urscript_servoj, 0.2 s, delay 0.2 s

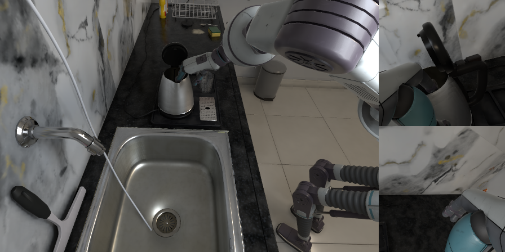R joints 146 10 -82 68 -105 90 -123, 858 118 1278, 0 0 -100, 100 0 0, 119, tips 21 -14 152, 30 130 154, 6 130 155. L joints -1 129 21 122 59 -64 133, 726 395 982, 29 -8 -95, -54 -84 -10, 22, tips 21 -37 152, 30 -79 154, 6 -81 154. Torso joints 350. Camera 201 942 1513, 47 -50 -72, -70 -72 4
servoj([2.5512, 0.1682, -1.4338, 1.1864, -1.8246, 1.5700, -2.1399]) # right
rq_move(0) # right
set_thumb([0.021, -0.014, 0.152]) # right
set_index([0.030, 0.130, 0.154]) # right
set_middle([0.006, 0.130, 0.155]) # right
servoj([-0.0122, 2.2592, 0.3668, 2.1294, 1.0288, -1.1211, 2.3245]) # left
rq_move(208) # left
set_thumb([0.021, -0.037, 0.152]) # left
set_index([0.030, -0.079, 0.154]) # left
set_middle([0.006, -0.081, 0.154]) # left
set_torso([0.350])

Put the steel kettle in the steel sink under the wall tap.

rq_move(219) # left
set_thumb([0.021, -0.035, 0.154]) # left
set_index([0.030, -0.073, 0.154]) # left
set_middle([0.006, -0.071, 0.155]) # left
